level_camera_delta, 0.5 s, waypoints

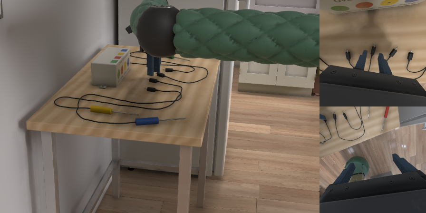R 266 276 1767, 0 100 0, 30 0 95, 110. L -7 520 1587, 0 100 0, 48 0 87, 32. Camera 562, 1 38 93, 100 -2 0

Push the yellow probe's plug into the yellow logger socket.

R500500500 L501529500
